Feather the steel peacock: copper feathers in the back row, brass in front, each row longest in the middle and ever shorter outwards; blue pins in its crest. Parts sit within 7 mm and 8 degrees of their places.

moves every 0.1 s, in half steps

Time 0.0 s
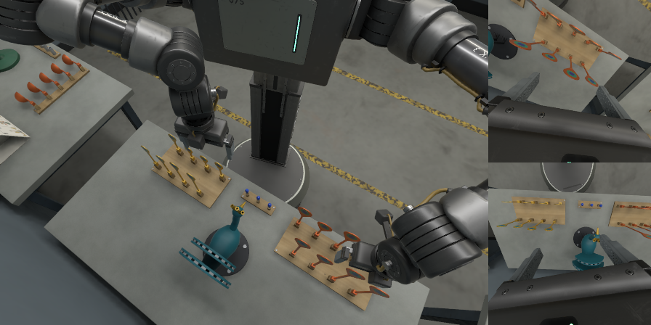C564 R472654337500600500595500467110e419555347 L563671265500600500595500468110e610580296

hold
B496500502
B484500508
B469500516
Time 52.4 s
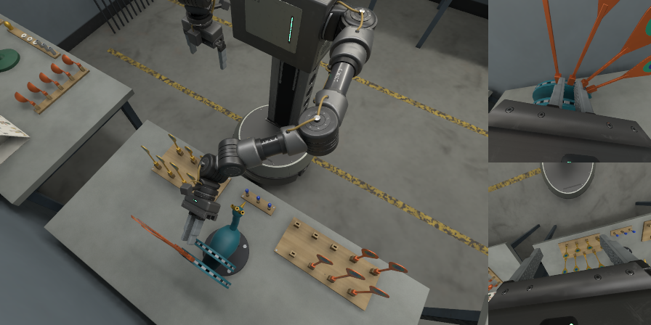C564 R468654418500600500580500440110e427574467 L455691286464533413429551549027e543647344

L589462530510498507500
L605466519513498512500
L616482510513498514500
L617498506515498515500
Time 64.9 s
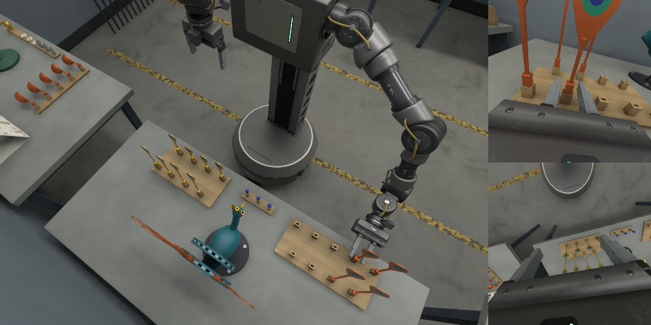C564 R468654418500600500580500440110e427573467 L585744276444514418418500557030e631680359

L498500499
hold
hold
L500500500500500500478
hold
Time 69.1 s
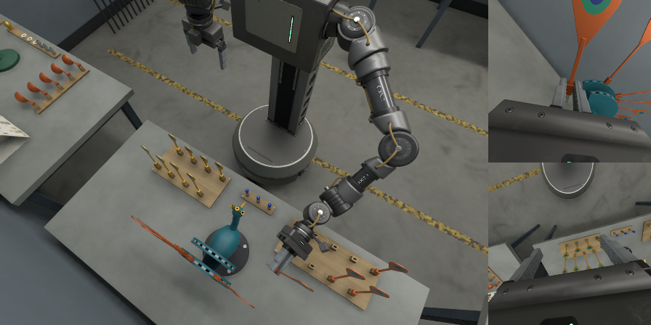C564 R468654418500600500580500440110e427574467 L511714265435510425444427539013e605675345

L418458458519498528500e426500483
L421462455519498528500e423502486
L424466451518498526500
L430472453515500521500
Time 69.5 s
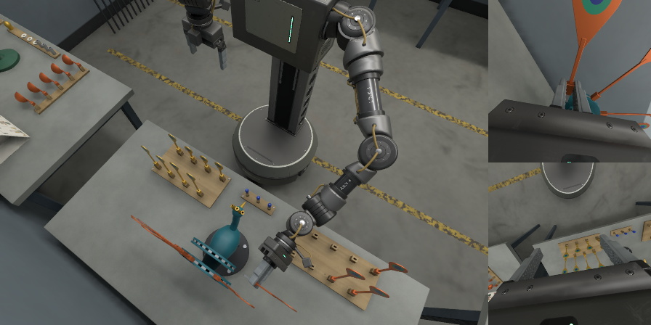C564 R468654418500600500580500440110e427574467 L498708257434507425457415530013e590675342

L439478458510500515500
L454486470506498510500
L468492482503498505500
L482494491
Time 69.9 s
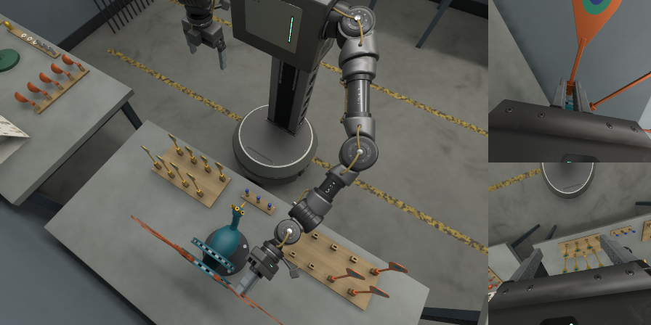C564 R468654418500600500580500440110e427574467 L487705250434506425464410524013e577676342

L493496496
hold
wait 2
L499500502
L499500504
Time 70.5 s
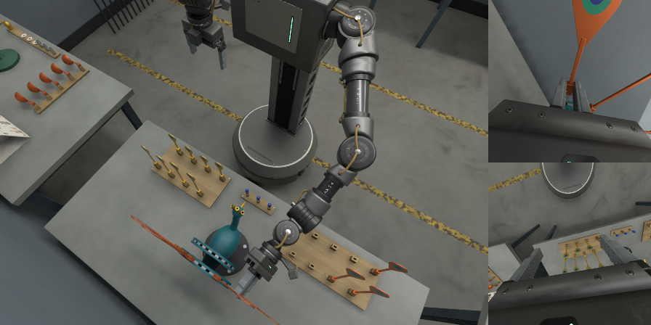C564 R468654418500600500580500440110e427574467 L486705250434506425464410525013e575676342

L494502507
L491506508
L484508512
L482510513
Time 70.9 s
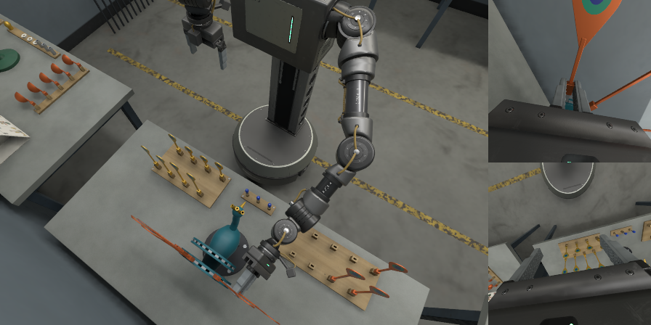C564 R468654418500600500580500440110e427574467 L485706251434506425464410525013e574677342

L481510515
L484508512
L487506509
L492504506
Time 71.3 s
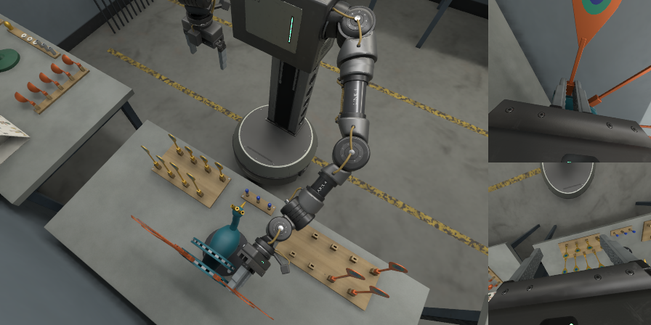C564 R468654418500600500580500440110e427574467 L481708254434506425464410525013e572679343

hold
L497500503
hold
hold
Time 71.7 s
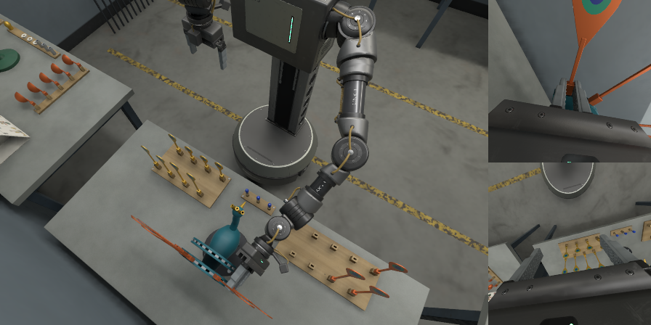C564 R468654418500600500580500440110e427574467 L481708254434506425464410525013e571679343

hold
L499500502501500498510
L499500502501500498505
hold
hold
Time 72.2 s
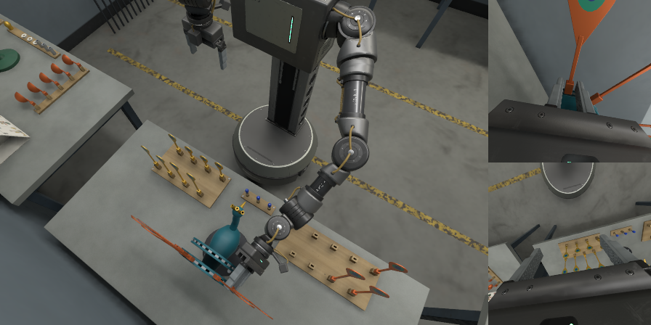C564 R468654418500600500580500440110e427574467 L481708254434507425463410524018e572679343

L505498504
L510498509
L521498521
L532498534
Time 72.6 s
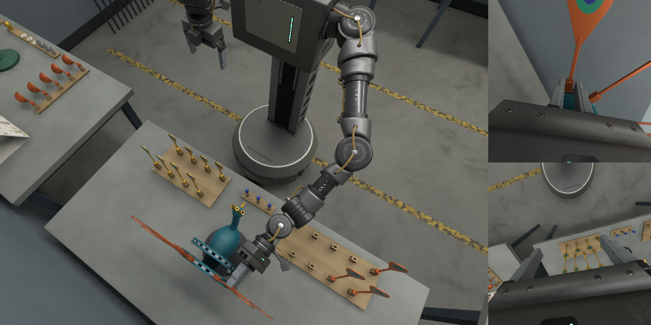C564 R468654418500600500580500440110e427574467 L483708256434507425463410524018e575679343

L546500542497502495512
L565506543494504486500e585478495
L578514539490504476500
L584520532489506472500
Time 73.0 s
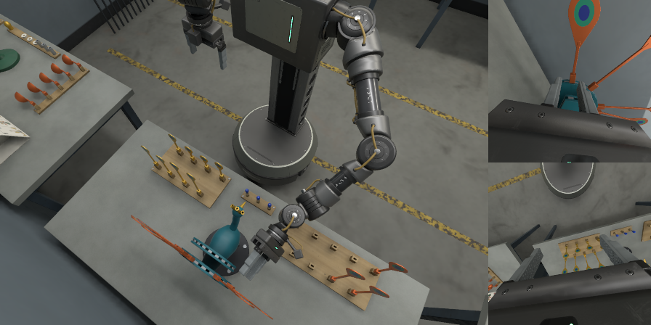C564 R468654418500600500580500440110e427573467 L494709264434510426456414528030e591675342

L585524529490506470500
L587522523488506468500
L586524520489506466500
L587524516489506466500
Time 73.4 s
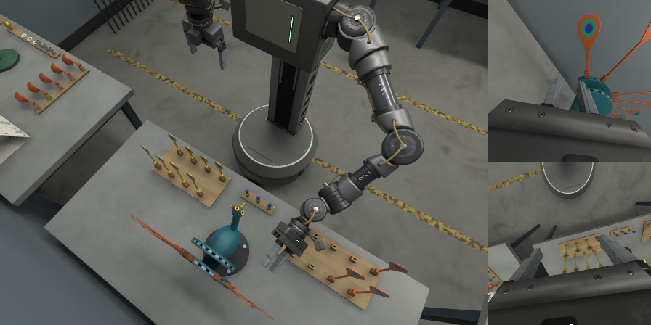C564 R468654418500600500580500440110e427573467 L511713269434518427440428536030e607670343

L587526515489506466500
L585526514489506466500
L586528512488506468500
L587530510488506468500
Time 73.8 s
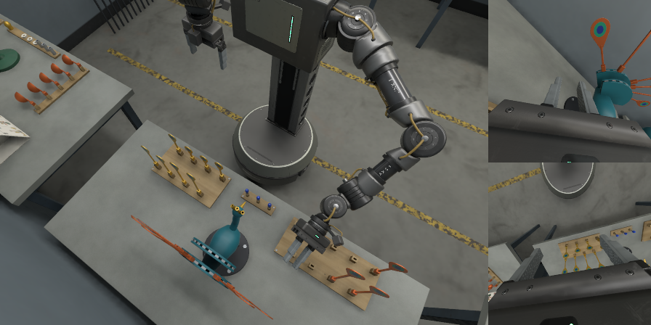C564 R468654418500600500580500440110e427573467 L528718272436527428428446543030e619665347

L589532509489506466500e549474518
L586532506491506466500e541476516
L584532503490506468500e539480517
L587536502491506466500
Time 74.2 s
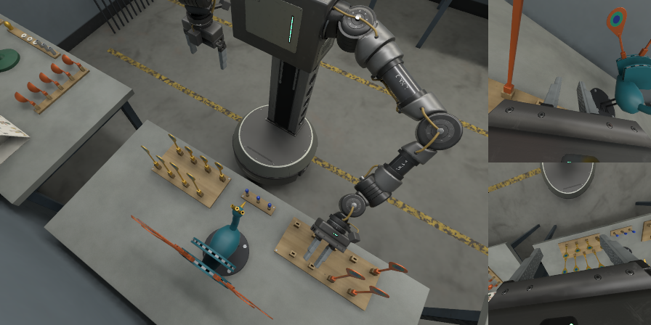C564 R468654418500600500580500440110e427573467 L545725273441536428420467550030e628661350

L586540497489506466500
L583542493490506468500
L575546486490506470500
L562546480493504473500
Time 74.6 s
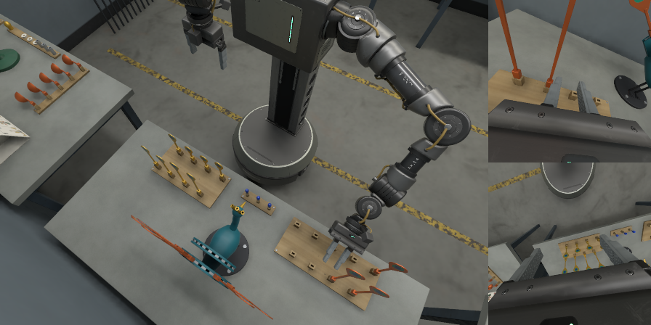C564 R468654418500600500580500440110e427574467 L561733271446544428417488555030e633660353

L541542474493504479500
L519538470496502486500
L499532466498502491500
L486528463499500496500
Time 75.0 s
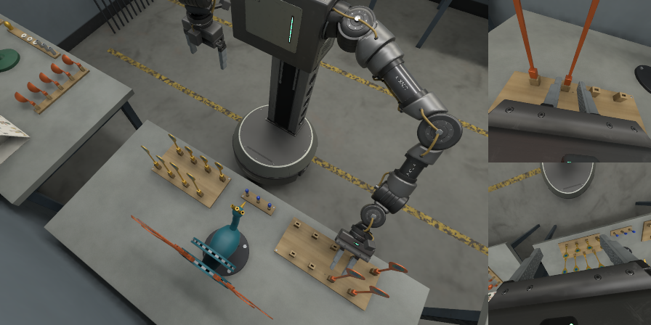C564 R468654418500600500580500440110e427574467 L566741266450547427418499557030e628663351

L480522467
L482516476
L489506487
L495502495
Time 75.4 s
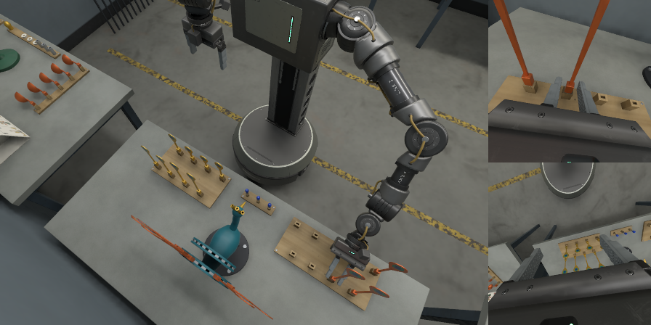C564 R468654418500600500580500440110e427574467 L563744260450547427418500557030e622667349

hold
hold
hold
L500498500500500500478
hold
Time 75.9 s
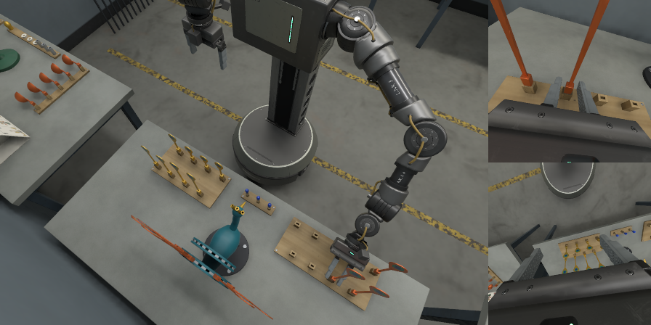C564 R468654418500600500580500440110e427574467 L563744260450547427418500557030e622667349

hold
L500500500
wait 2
L500500500500500500495
hold
L500496500
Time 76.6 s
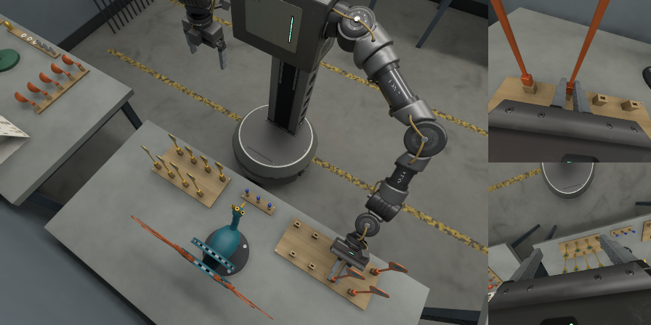C564 R468654418500600500580500440110e427574467 L563744260450547427418500557013e622667349

L500488500
L500476500
L500466500
L500462500
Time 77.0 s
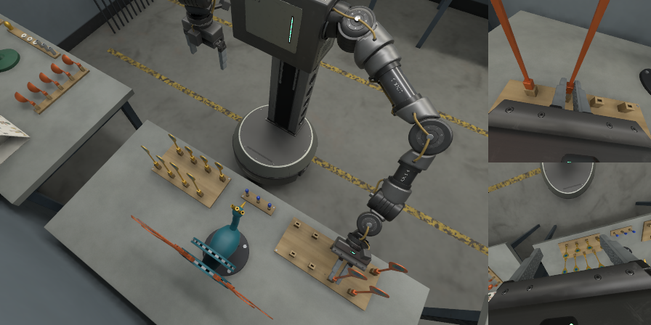C564 R468654418500600500580500440110e427574467 L563740260450547427418500557013e624665349

L499466502
L499478502
L499488502
hold
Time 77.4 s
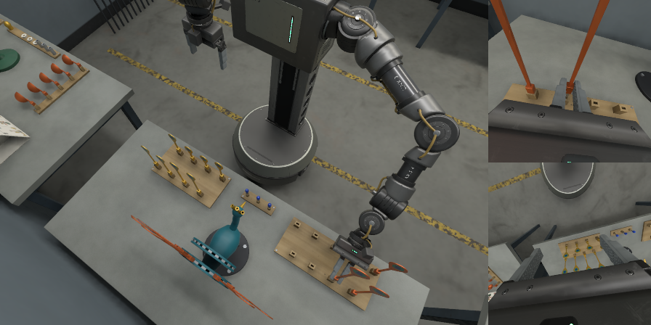C564 R468654418500600500580500440110e427574467 L563736260450547427418500557013e626662349

L500498500
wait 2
L491494502
L479488502e491490493
L455474504
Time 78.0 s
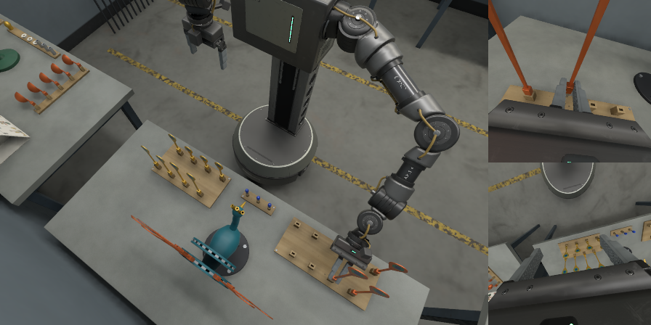C564 R468654418500600500580500440110e427574467 L560735261450547427418500557013e626662349

L436464505
L415450507
L400440507
L392436507
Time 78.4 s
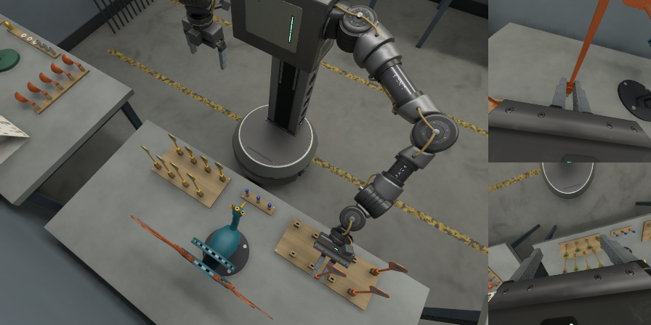C564 R468654418500600500580500440110e427573467 L544725262450547427417500556013e621658346

L392438507499500498500
L391436509e443474473
L391436509
L391436509
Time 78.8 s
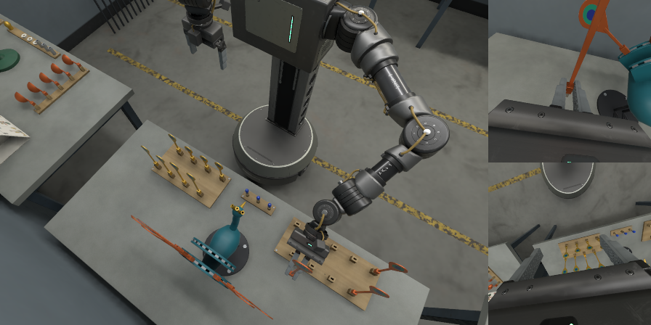C564 R468654418500600500580500440110e427573467 L522713263451547427418501557013e610654341

L389438510
L393438511
L393436511
L395436512
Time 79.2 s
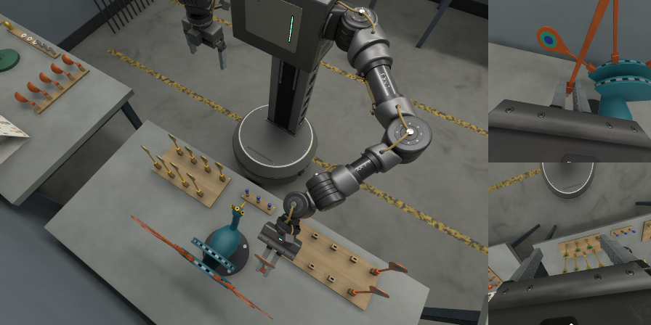C564 R468654418500600500580500440110e427573467 L501701265451547427418501557013e596650337

L392434513e410468489
L392434513e407466492
L392436513499500502500e404468502
L393446511
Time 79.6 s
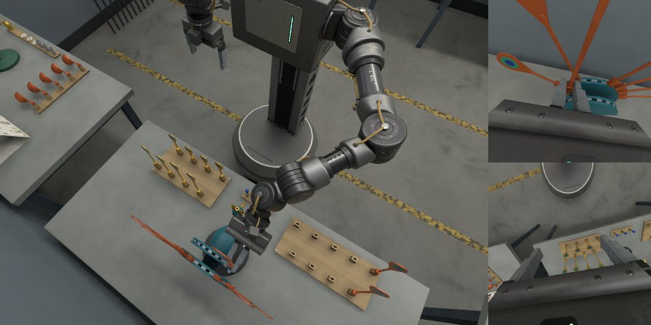C564 R468654418500600500580500440110e427573467 L480689267450547427417501557013e578644336

L398458508
L411476506
L426488504
L448496502
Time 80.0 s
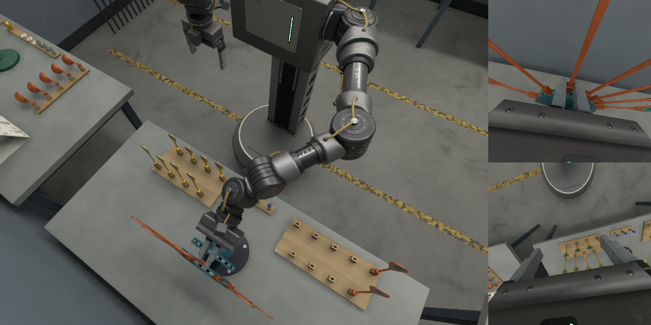C564 R468654418500600500580500440110e427573467 L464685268450547427418501557013e560642338

L469498499499500502500
L485500500
hold
hold
hold
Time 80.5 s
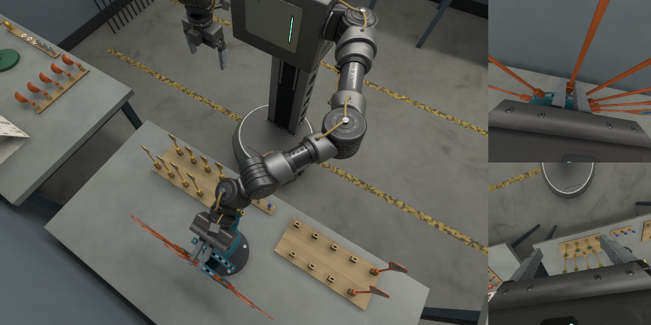C564 R468654418500600500580500440110e427574467 L461685268450547427418500557013e555643339

L502500501501500498500
L502502501502500499500
L502504501
L502510501
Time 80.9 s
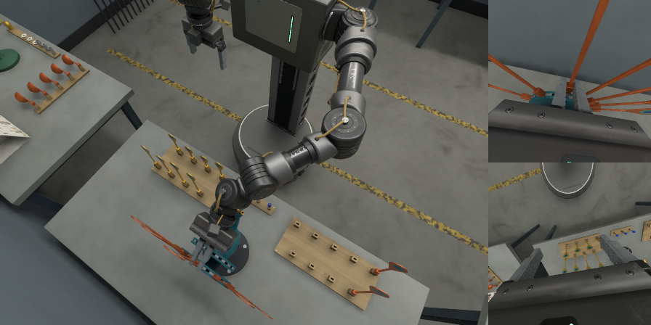C564 R468654418500600500580500440110e427574467 L461686268450548428418500557013e555643339

L500516500
L500522500
L501526502
L501522502
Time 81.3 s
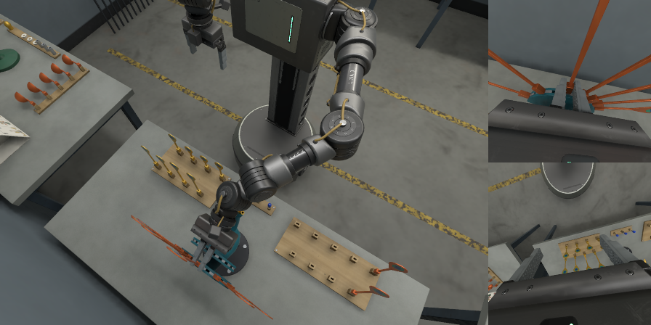C564 R468654418500600500580500440110e427574467 L461691268450548428418500557013e555645339

L501516502
L499510502
hold
hold
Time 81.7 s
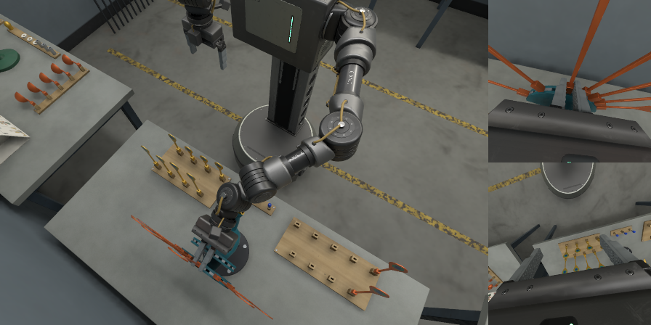C564 R468654418500600500580500440110e427574467 L461693268450548428418500557013e555646340

L502500501
hold
hold
L500500500501500498510
L500500500501500498505
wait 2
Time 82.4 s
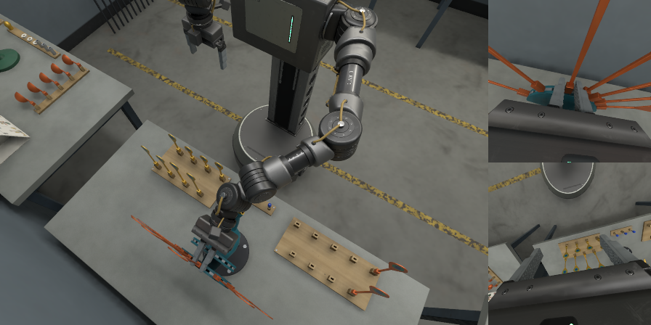C564 R468654418500600500580500440110e427574467 L461693268450548428418500557018e554646340

L505496505
L509492513
L516484523
L526478532
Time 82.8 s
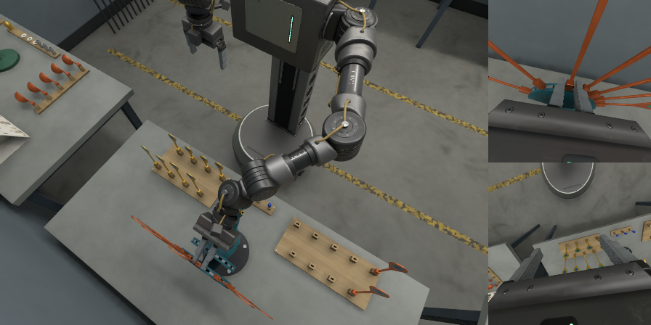C564 R468654418500600500580500440110e427574467 L462691270451548428418500557018e557645339

L542480535499500502512
L563488533
L585502522498500501500
L604514513496500501500
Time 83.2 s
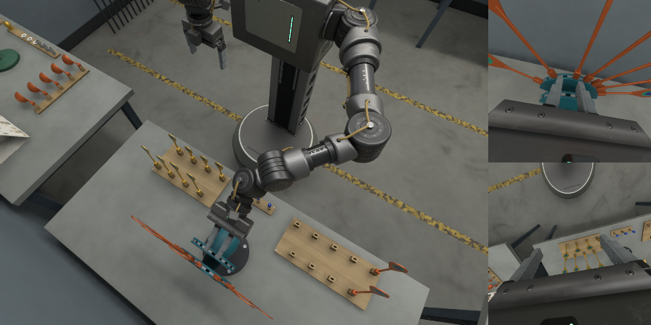C564 R468654418500600500580500440110e427574467 L473689277450547427418500557030e571644336

L619526507495500503500e621506499
L622532503495500505500
L618534502495500505500
L616538502495500505500
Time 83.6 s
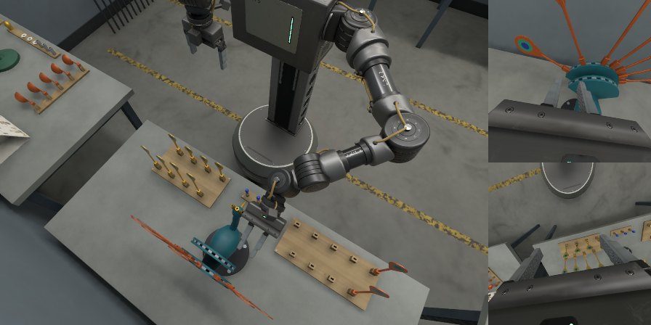C564 R468654418500600500580500440110e428574467 L496694277449543425417500556030e595646337

L616540500493500504500
L616542502492500506500
L614542501492500506500
L616542502492500506500e587516537
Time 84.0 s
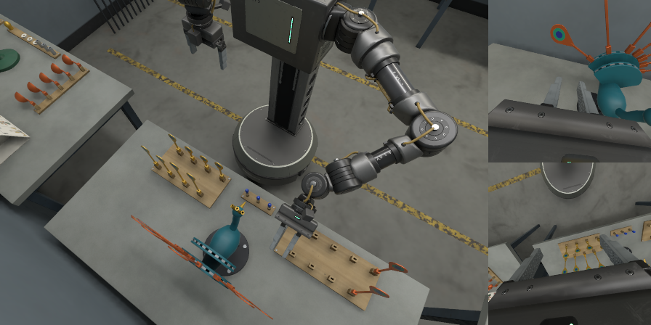C564 R468654418500600500580500440110e428574467 L519702278448538423417500556030e615651343

L614542501493500504500e578516539
L613544503493500504500e570518539
L613548503493500504500e564520539
L613546503492500506500e556514537
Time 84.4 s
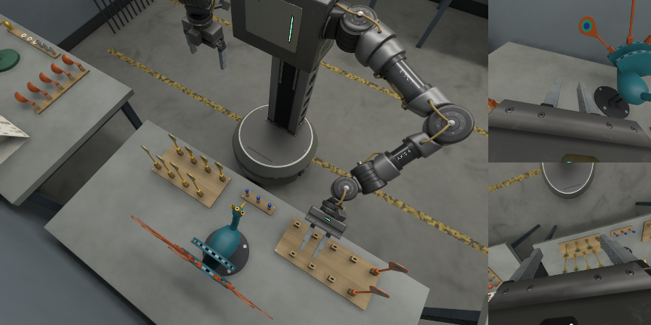C564 R468654418500600500580500440110e427574467 L541711278447533422417500556030e630654350

L612546503495500505500
L612546503495500503500
L612548503495500503500
L614550501495500503500
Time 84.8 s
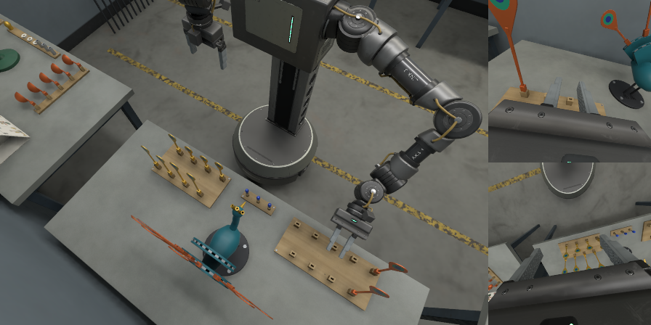C564 R468654418500600500580500440110e427574467 L563720278446528421417500556030e639656357

L615552499
L611552496498500501500
L610552494
L609552491
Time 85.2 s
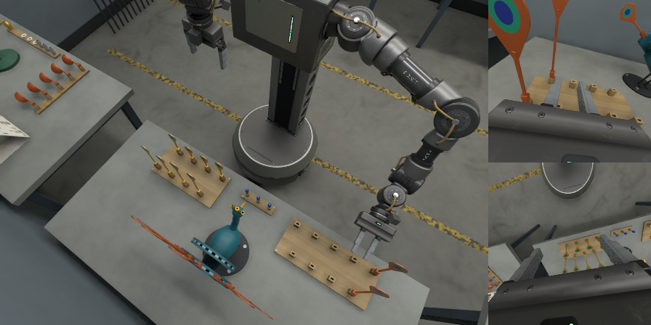C564 R468654418500600500580500440110e427574467 L585730278446526420417500556030e642660360

L599550487
L585546480
L561540476
L533530472
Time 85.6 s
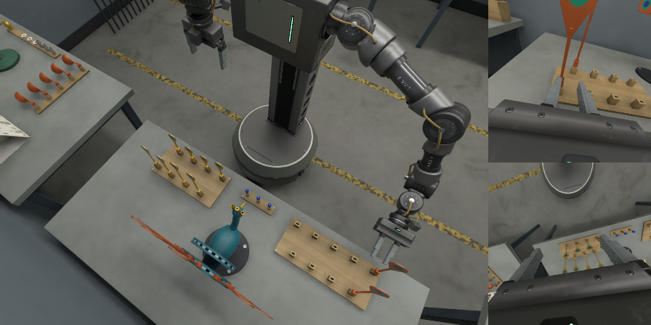C564 R468654418500600500580500440110e427574467 L602739274445526421418500557030e640668360

L507522469
L488516461
L479512463
L481510472500500500500
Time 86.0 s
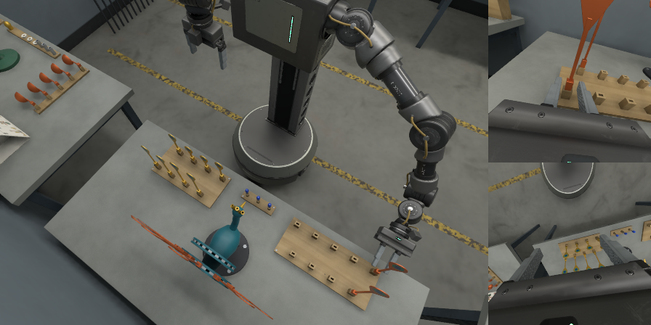C564 R468654418500600500580500440110e427574467 L601743267445526420418500557030e634675359

L488506482e477514491
hold
hold
hold
